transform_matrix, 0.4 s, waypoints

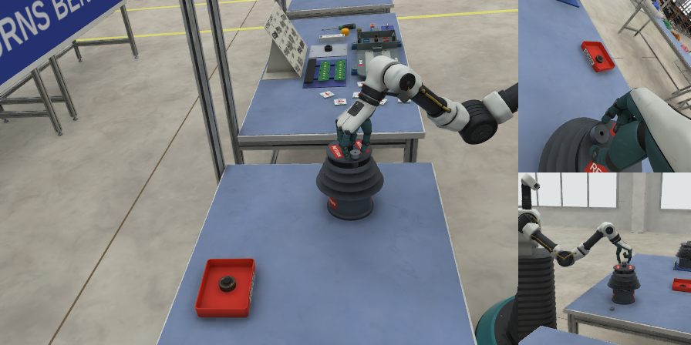R 608 -343 227, -1 -1 -100, 99 11 -1, 22, tips 15 21 124, 15 73 126, 6 43 74, -10 41 64, -21 39 59. Base. Camera 1152 620 923, -22 -80 -56, -93 34 -12
matrix: -0.114 0.994 -0.008 0.608 0.994 0.114 -0.008 -0.343 -0.007 -0.008 -1.000 0.227; gripper: 0.022; thumb: 0.015 0.021 0.124; index: 0.015 0.073 0.126; middle: 0.006 0.043 0.074; ring: -0.010 0.041 0.064; little: -0.021 0.039 0.059
base: 0.000 0.000 0.000

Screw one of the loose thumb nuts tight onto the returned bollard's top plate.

matrix: -0.814 0.581 -0.001 0.608 0.581 0.814 -0.003 -0.343 -0.001 -0.003 -1.000 0.227; thumb: 0.015 0.020 0.124; ring: -0.010 0.040 0.065
